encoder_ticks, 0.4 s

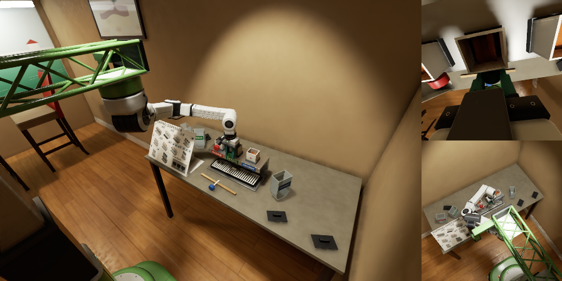R joints -33 71 99 93 -71 -82 -62, 766 -142 190, 0 0 -100, 0 -100 0, 36. Torso joints 595. Base. Camera 33 -642 890, 62 55 -55, 62 -78 -8
1671,2859,3178,3102,1240,1116,1338,36,595,0,0,2048

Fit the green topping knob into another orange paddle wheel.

1679,2866,3179,3079,1230,1124,1352,27,596,0,0,2048
